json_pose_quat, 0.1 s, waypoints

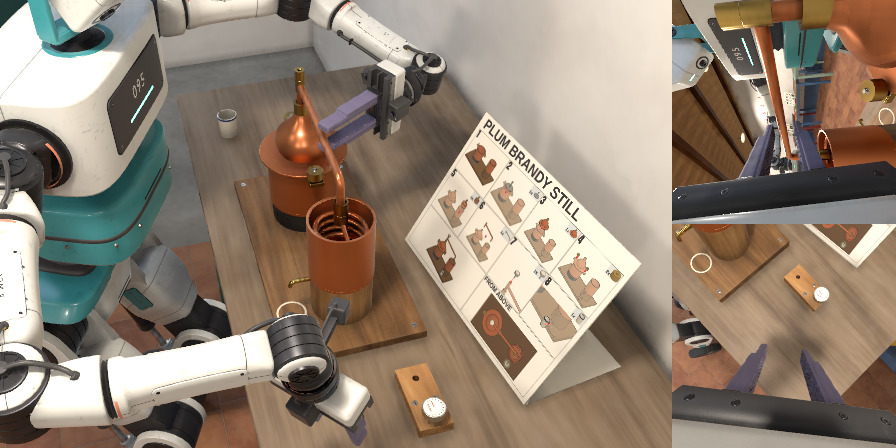R 504 -344 130, 13 27 -95, 90 -44 0, 58. L 422 83 305, -58 -82 -1, -3 4 -100, 32. Base. Camera 601 -937 1053, -12 73 -67, 99 15 -1
{"right": {"position": [0.504, -0.344, 0.130], "rotation": [0.082, -0.839, -0.522, -0.129], "gripper": 0.058}, "left": {"position": [0.422, 0.083, 0.305], "rotation": [0.230, -0.198, -0.683, 0.664], "gripper": 0.032}, "base": [0.000, 0.000, 0.000]}

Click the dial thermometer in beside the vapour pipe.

{"right": {"position": [0.504, -0.343, 0.130]}, "left": {"position": [0.425, 0.084, 0.305], "rotation": [0.225, -0.203, -0.686, 0.662]}}
